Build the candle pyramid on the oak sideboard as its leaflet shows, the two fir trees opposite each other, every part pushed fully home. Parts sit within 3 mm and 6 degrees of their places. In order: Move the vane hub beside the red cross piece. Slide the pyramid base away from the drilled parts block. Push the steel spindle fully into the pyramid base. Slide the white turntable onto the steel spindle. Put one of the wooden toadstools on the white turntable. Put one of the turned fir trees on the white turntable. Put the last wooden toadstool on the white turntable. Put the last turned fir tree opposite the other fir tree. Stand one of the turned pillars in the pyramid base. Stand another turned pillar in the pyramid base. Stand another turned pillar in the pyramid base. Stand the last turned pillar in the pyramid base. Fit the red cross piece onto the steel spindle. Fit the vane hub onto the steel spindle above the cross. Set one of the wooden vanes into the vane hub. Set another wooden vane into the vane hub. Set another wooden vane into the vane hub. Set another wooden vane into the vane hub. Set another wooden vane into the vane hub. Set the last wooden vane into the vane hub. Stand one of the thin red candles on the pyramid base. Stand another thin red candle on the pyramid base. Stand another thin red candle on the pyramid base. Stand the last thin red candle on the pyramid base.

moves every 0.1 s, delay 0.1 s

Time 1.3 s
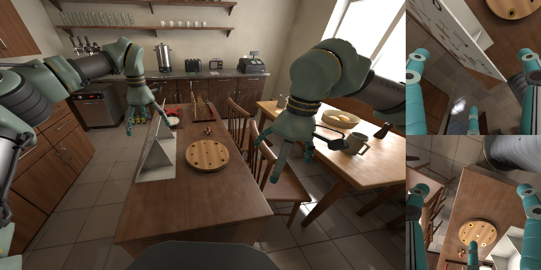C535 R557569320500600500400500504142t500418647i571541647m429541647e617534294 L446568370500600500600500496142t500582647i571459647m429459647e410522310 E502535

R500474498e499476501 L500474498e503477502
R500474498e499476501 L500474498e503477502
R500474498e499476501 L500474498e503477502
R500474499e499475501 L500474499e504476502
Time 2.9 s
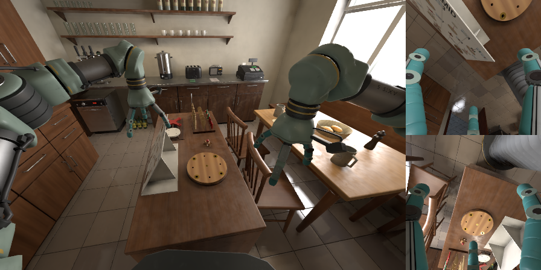C535 R557571320500600500400500504142t500418647i571541647m429541647e617535294 L446570370500600500600500496142t500582647i571459647m429459647e409523310 E502535

B499503498
B496508492
B492516485
L497498497 B489524479
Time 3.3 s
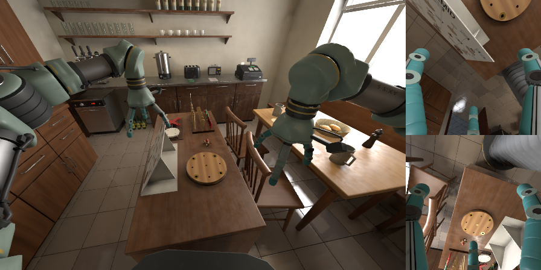C535 R557571320499600500400499504142t500418647i571541647m429541647e617535294 L446570369500600500600500496142t500582647i571459647m429459647e408523309 E502535

B486531473
B483537467
B481544461
B479550456
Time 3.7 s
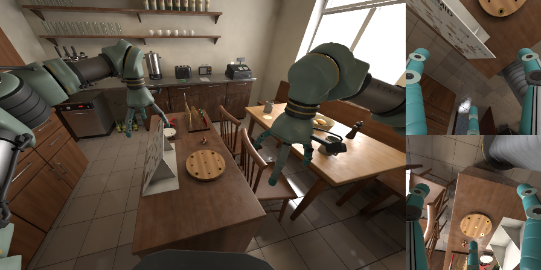C535 R556571320500600500400500504142t500418647i571541647m429541647e618535297 L445569369500600500600500496142t500582647i571459647m429459647e409523310 E502535

B477555452
B475558448
B474562445
B473565443
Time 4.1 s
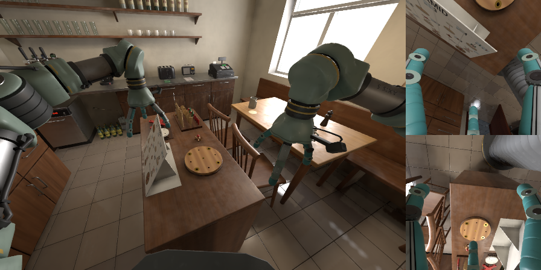C535 R557571320500600500400500504142t500418647i571541647m429541647e618535298 L446569370500600500600500496142t500582647i571459647m429459647e410523310 E502535

B472567441
B471568440
B471568440
B472567441
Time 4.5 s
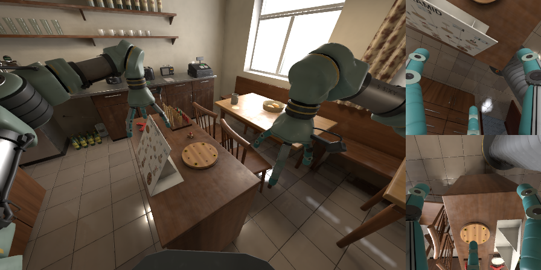C535 R557571321500600500400500504142t500418647i571541647m429541647e619535298 L446569370500600500600500496142t500582647i571459647m429459647e411523310 E502535

B473566442
B474563444
B475560447
B476555451
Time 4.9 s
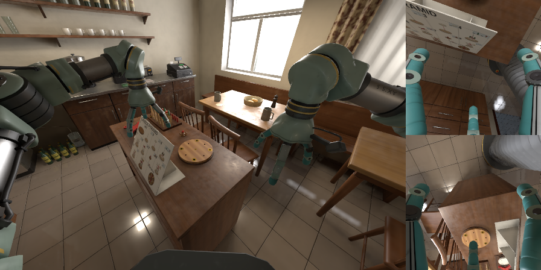C535 R557571321500600500400500504142t500418647i571541647m429541647e619535298 L446570370500600500600500496142t500582647i571459647m429459647e411523311 E502535

B478550455
B481545460
B483539466
B486532472
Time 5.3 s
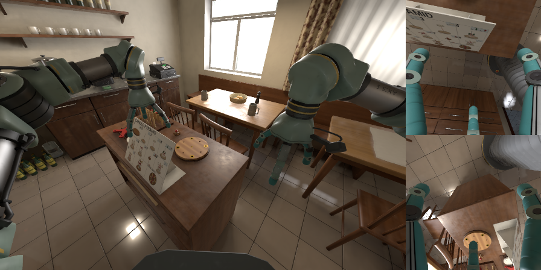C535 R557571321500600500400500504142t500418647i571541647m429541647e619535297 L446569370500600500600500496142t500582647i571459647m429459647e411523311 E502535

B489525478
B492518484
B495510491
B498504496
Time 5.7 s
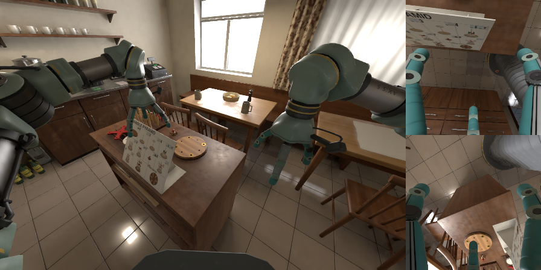C535 R557571321500600500400500504142t500418647i571541647m429541647e619535295 L447570370500600500600500496142t500582647i571459647m429459647e411523311 E502535

B500504497
B500509493
B500516489
B500523485
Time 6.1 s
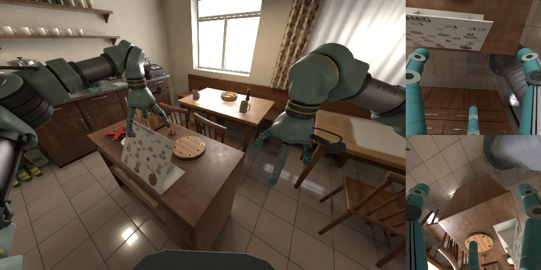C535 R556571320499600500400499504142t500418647i571541647m429541647e616535294 L446569370500600500600500496142t500582647i571459647m429459647e408523310 E502535

B500529481
B501534477
B501539474
B501544471
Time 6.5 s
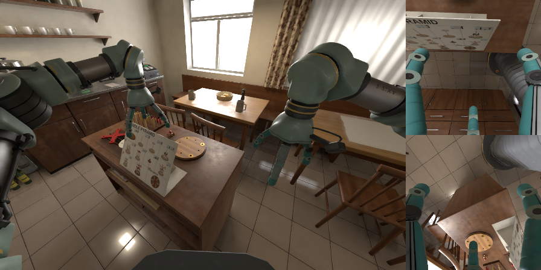C535 R556571320500600500400500504142t500418647i571541647m429541647e618535296 L446569370500600500600500496142t500582647i571459647m429459647e410523310 E502535

B501549467
B502553464
B502557461
B502561459
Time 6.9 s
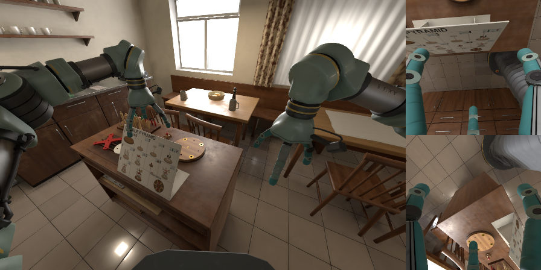C535 R557571320500600500400500504142t500418647i571541647m429541647e618535296 L446569370500600500600500496142t500582647i571459647m429459647e410523309 E502535

B502564457
B502566456
B502568455
B502570453
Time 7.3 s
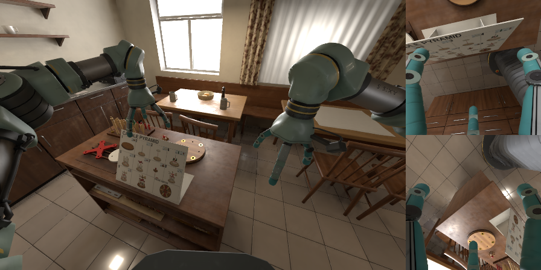C535 R557571321500600500400500504142t500418647i571541647m429541647e620535296 L446569370500600500600500496142t500582647i571459647m429459647e411523309 E502535

B503571452
B503571452
B503570453
B502570453
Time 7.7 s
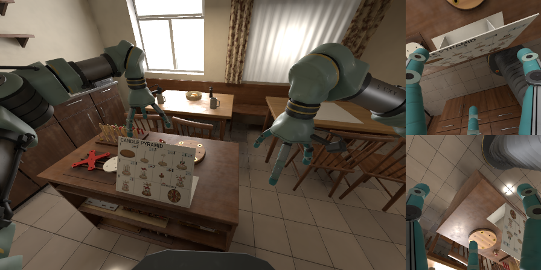C535 R557571321500600500400500504142t500418647i571541647m429541647e620535296 L446569370500600500600500496142t500582647i571459647m429459647e412523309 E502535

B502569454
B502567455
B503564457
B502562458
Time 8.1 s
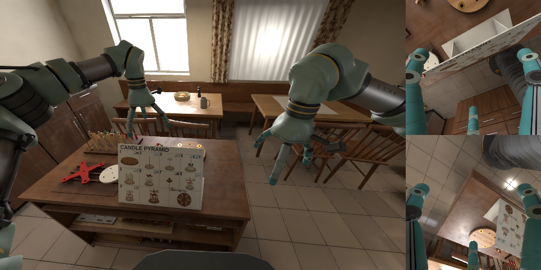C535 R557571321500600500400500504142t500418647i571541647m429541647e620535296 L446569370500600500600500496142t500582647i571459647m429459647e412523309 E502535

B502559460
B502555463
B501550466
B501546469
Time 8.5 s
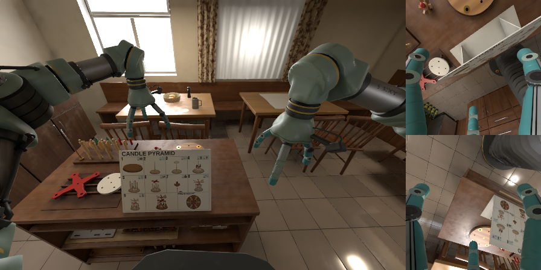C535 R557571320500600500400500504142t500418647i571541647m429541647e620535295 L446570370500600500600500496142t500582647i571459647m429459647e412523309 E502535

B501541473
B501536476
B500530479
B500525483
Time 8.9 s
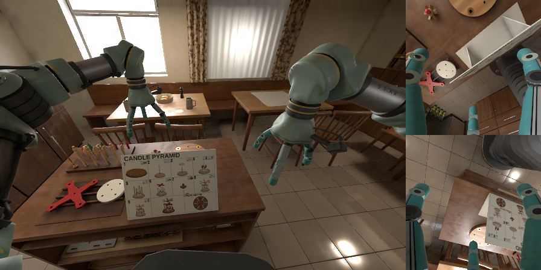C535 R557571320500600500400500504142t500418647i571541647m429541647e619535295 L446570370500600500600500496142t500582647i571459647m429459647e411523310 E502535

B500519488
B500513492
B500506496
hold
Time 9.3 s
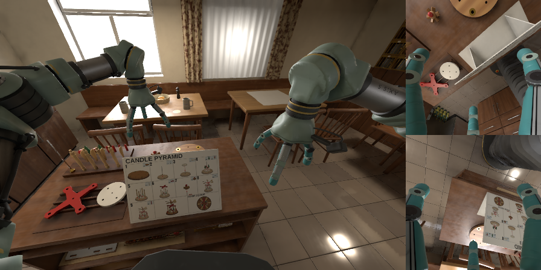C535 R557571320500600500400500504142t500418647i571541647m429541647e619535294 L446570370500600500600500496142t500582647i571459647m429459647e410523310 E502535

hold
B500501499
B501505491
B502512478
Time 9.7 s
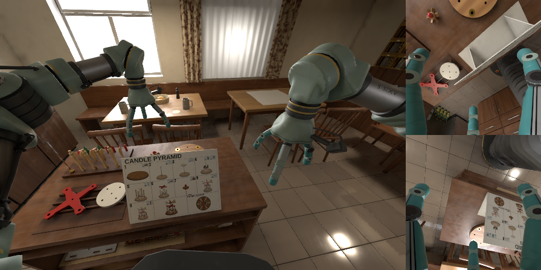C535 R557571320500600500400500504142t500418647i571541647m429541647e617535294 L446569370500600500600500496142t500582647i571459647m429459647e408523310 E502535

B504521462
B506529449
B508534438
B509538431
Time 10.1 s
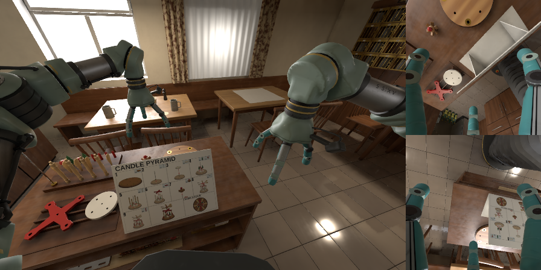C535 R556571321500600500400500504142t500418647i571541647m429541647e616535297 L446569370500600500600500496142t500582647i571459647m429459647e408523308 E502535

B509540426
B510541425
B510539428
B508536434
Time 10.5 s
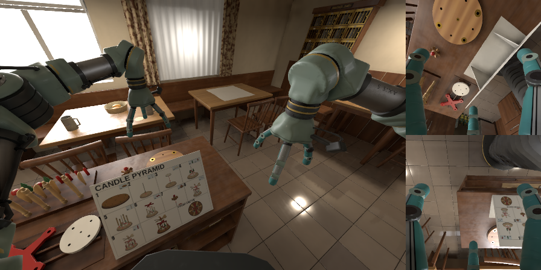C535 R557571321500600500400500504142t500418647i571541647m429541647e618535297 L446569370500600500600500496142t500582647i571459647m429459647e409523308 E502535

B506531443
B505525455
B504517469
B502509484
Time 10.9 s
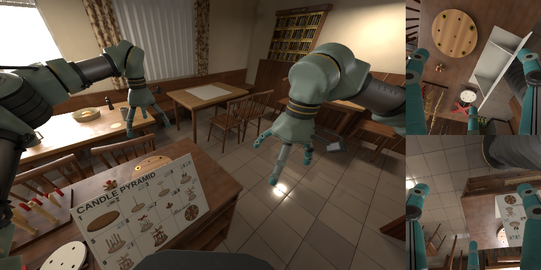C535 R557571320500600500400500504142t500418647i571541647m429541647e619535295 L446570370500600500600500496142t500582647i571459647m429459647e410523309 E502535

hold
hold
hold
hold
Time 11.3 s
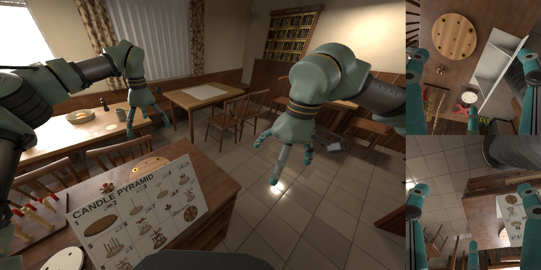C535 R557571320500600500400500504142t500418647i571541647m429541647e617535294 L446569370500600500600500496142t500582647i571459647m429459647e409523310 E502535

hold
hold
E512503
E539508
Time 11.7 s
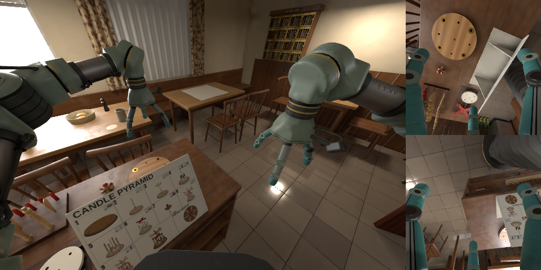C535 R557571320500600500400500504142t500418647i571541647m429541647e618535294 L446569370500600500600500496142t500582647i571459647m429459647e409523311 E502535

E572515
E599521
E609523
E599521
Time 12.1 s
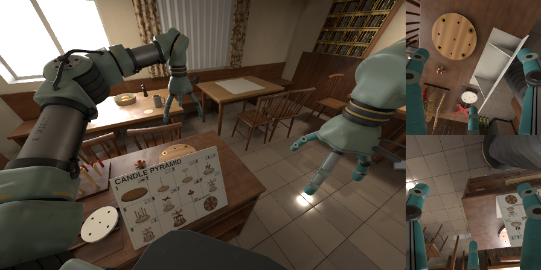C539 R581569301500600500406500533142t500418647i571541647m429541647e631534258 L490568380500600500594500467142t500582647i571459647m429459647e437522334 E519539

E570515
hold
hold
hold
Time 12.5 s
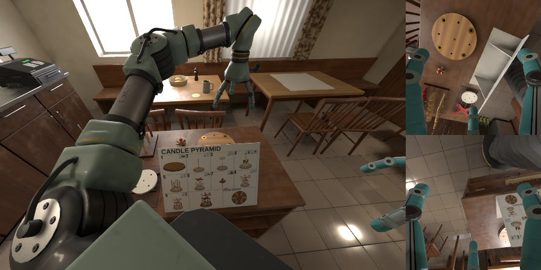C542 R599568275500600500419500559142t500418647i571541647m429541647e634532219 L534567378500600500581500441142t500582647i571459647m429459647e471521349 E536542

hold
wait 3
Le504496498
Le504490495
L499498498e505485493
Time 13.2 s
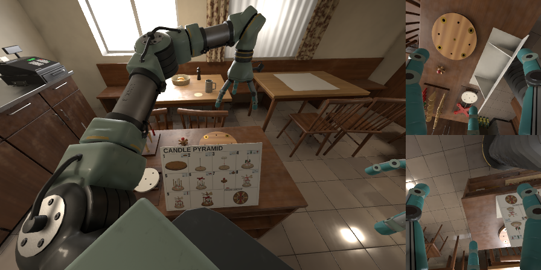C542 R599568274500600500420500560142t500418647i571541647m429541647e634532218 L536567378500600500580500440142t500582647i571459647m429459647e472520349 E537542

Le506483492
Le507482491
Le508482490
Le508483490
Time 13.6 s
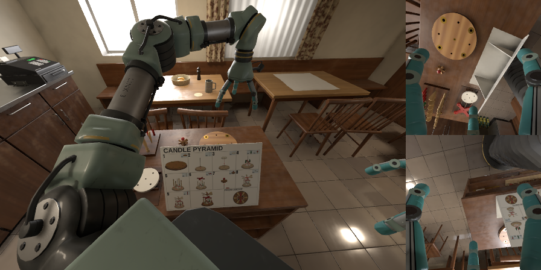C542 R599568274500600500420500560142t500418647i571541647m429541647e634532218 L536567377500600500580500440142t500582647i571459647m429459647e472514347 E537542

Le508486491
hold
hold
hold
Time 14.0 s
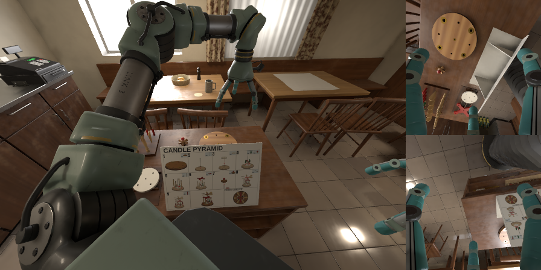C542 R599568274500600500420500560142t500418647i571541647m429541647e634532218 L536567378500600500580500440142t500582647i571459647m429459647e473508344 E537542

hold
L494504501500498500500t500492500i493504500m507504500
L488510504500496500500t500488500i489506500m511506500
L483516506500494500500t500489500i490506500m510506500
L480520508500493500500t500491500i491505500m509505500
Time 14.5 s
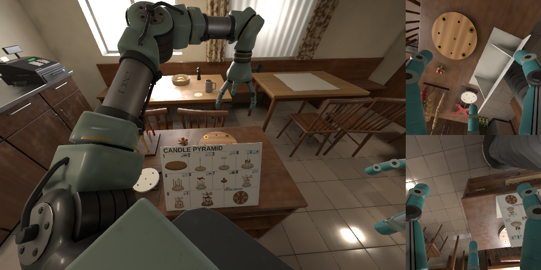C542 R599568274500600500420500560142t500418647i571541647m429541647e634532218 L534568378500600500581500442134t500575647i565463647m435463647e472509344 E537542

L477523509500492500500t500494500i490506500m510506500
L475526511500491500500t500495500i490506500m510506500
L473528512500490500500t500495500i491505500m509505500
L473529512500489500500t500493500i490506500m510506500
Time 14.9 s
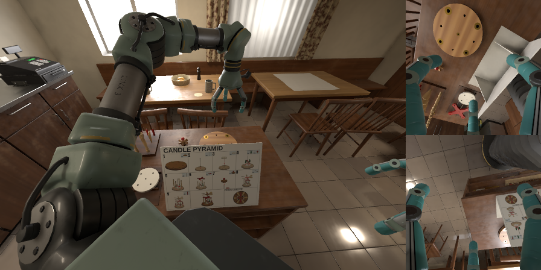C542 R599568274500600500420500560142t500418647i571541647m429541647e634532218 L527576382500600500586500450109t500565647i553470647m447470647e465513347 E537542

L472529512500489500500t500492500i490506500m510506500e480523510
L472528511500489500500t500492500i490506500m510506500e480524509
L472528512501490500500t500492500i490506500m510506500
L472529512501490500500t500492500i490506500m510506500
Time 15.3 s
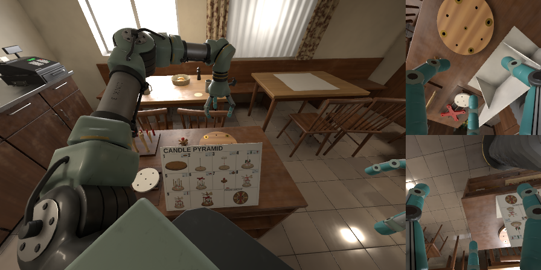C542 R599568274500600500420500560142t500418647i571541647m429541647e634532218 L518587387500600499592500462086t500556647i542476647m458476647e457520350 E537542

L472529512500490500500t500491500i489506500m511506500
L473529511500489500500t500489500i489506500m511506500
L473529511500489500500t500488500i489506500m511506500
L473528512500489500500t500488500i495503500m505503500
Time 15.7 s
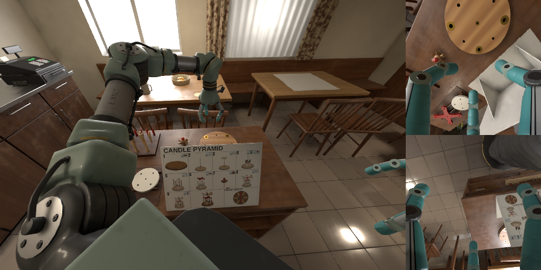C542 R599568274500600500420500560142t500418647i571541647m429541647e634532218 L508598391500600500596500474060t500545647i529483647m471483647e450527352 E537542

L472528512500490500500t500487500i495503500m505503500
L472528512501490500500t500487500
L472529512501490500500t500494498i489506496m511506496
L473529511501489500500t500497500i499501500m501501500
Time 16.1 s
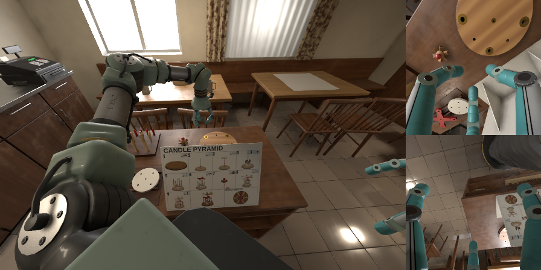C542 R599568274500600500420500560142t500418647i571541647m429541647e634532218 L499608396500600499599500486039t500529647i523487647m477487647e444533353 E537542

L473529512500489500500t500498500
L474528511500489500500
L473528512500489500500
L474528511501490500500i501499500m499499500
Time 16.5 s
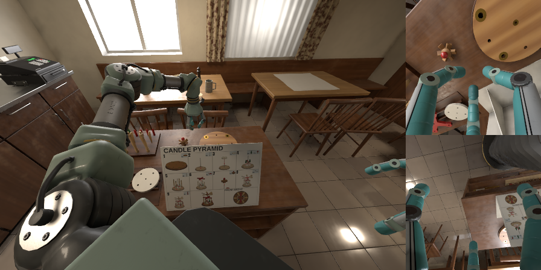C542 R599568274500600500420500560142t500418647i571541647m429541647e634532218 L489619401500600499600500500033t500525647i521488647m479488647e440540353 E537542

L473529511501490500500
L473528511501490500500
L474528512500490500500
L474527511500490500500
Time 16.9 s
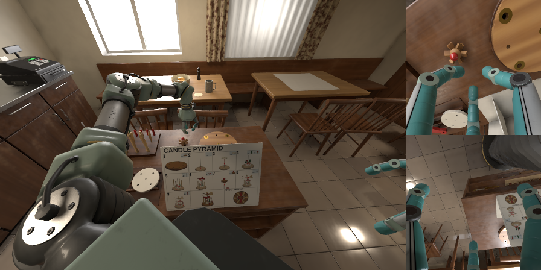C542 R599568274500600500420500560142t500418647i571541647m429541647e635532218 L480630406500600500599500513034t500525647i521488647m479488647e438547353 E537542

L478526509500491500500
L482524507501492500500
L487521505501495500500
L490518503501496500500
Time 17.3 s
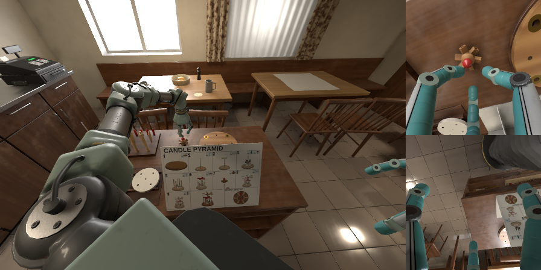C542 R599568274500600500420500560142t500418647i571541647m429541647e635532218 L472640410500600499597500524034t500525647i522487647m478487647e438553353 E537542

L494511501
hold
hold
hold
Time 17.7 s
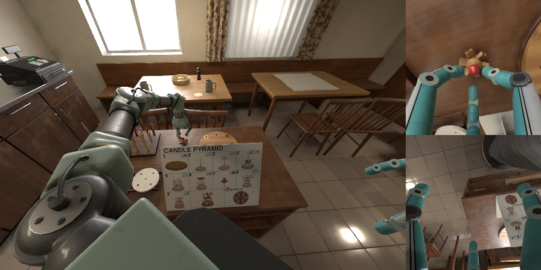C542 R599568274500600500420500560142t500418647i571541647m429541647e635532218 L469646411500600500596500527034t500525647i522487647m478487647e438557353 E537542

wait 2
L500497498
L500496497
hold
L500497497
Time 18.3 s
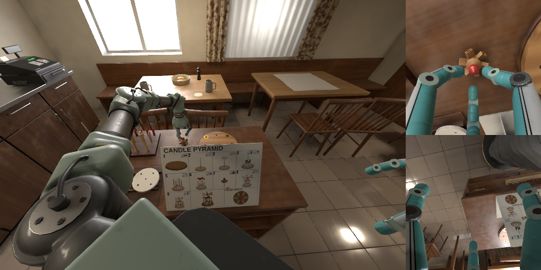C542 R599568274500600500420500560142t500418647i571541647m429541647e635532218 L469645411500600500596500527034t500525647i522487647m478487647e438557353 E537542

hold
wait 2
L501505498
L502513498
L502519498
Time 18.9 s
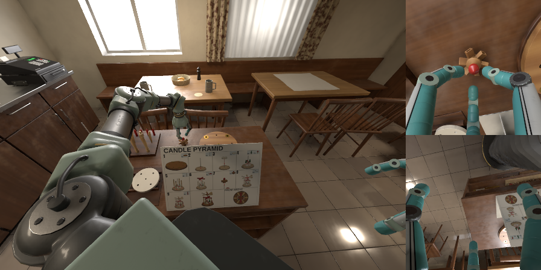C542 R599568274500600500420500560142t500418647i571541647m429541647e635532218 L469645411500600500596500527034t500525647i522487647m478487647e438557353 E537542

L501520498
L501518498
L500514498
L500507498
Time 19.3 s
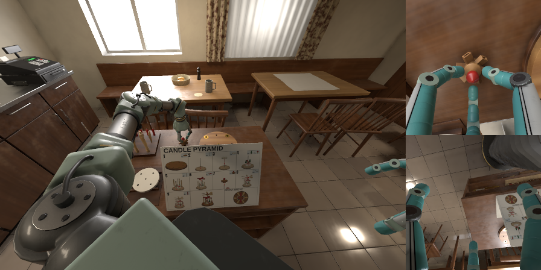C542 R599568274500600500420500560142t500418647i571541647m429541647e635532218 L469653410500600500596500527034t500525647i522487647m478487647e441562354 E537542

L500502498
hold
Lt500496500i496502500m504502500
Lt500495500i495503500m505503500
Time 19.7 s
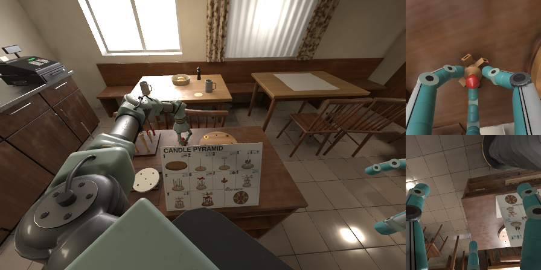C542 R599568274500600500420500560142t500418647i571541647m429541647e635532218 L469655411500600500596500527034t500525647i522487647m478487647e441563354 E537542

Lt500495500
Lt500495500i495503500m505503500
Lt500495500i495503500m505503500
Lt500495500i495503500m505503500
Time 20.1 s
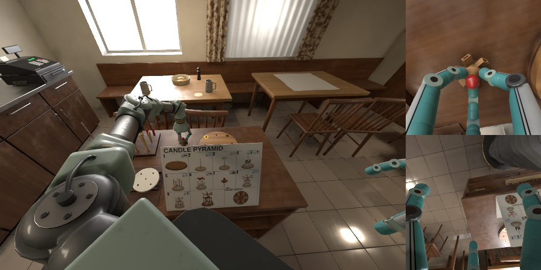C542 R599568274500600500420500560142t500418647i571541647m429541647e635532218 L469655411500600500596500527021t500518647i516491647m484491647e441563354 E537542

Lt500495500i499501500m501501500
Lt500498499i496502498m504502498
L500499498t500494497i491505495m509505495
Lt500493496i488507494m511507494
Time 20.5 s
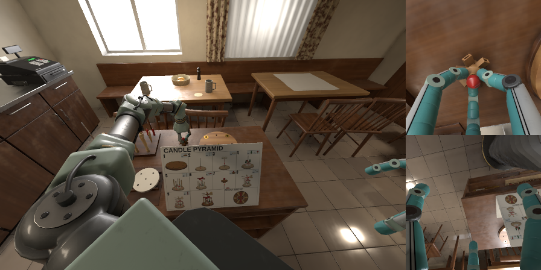C542 R599568274500600500420500560142t500418647i571541647m429541647e635532218 L470655411500600500596500527016t500515647i514492647m486492647e441563354 E537542

Lt500492496i488507494m511507494
Lt500491496m511506494
Lt500490495i488507493m512507493
Lt500489495i487507493m513507493
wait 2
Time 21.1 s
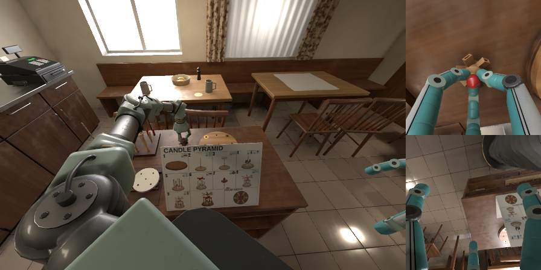C542 R599568274500600500420500560142t500418647i571541647m429541647e635532218 L469655411500600500596500527012t500514646i512493646m488493646e441563354 E537542

L500490498
L500480495499500499500
L502468485495500496500
L502463472491501493500
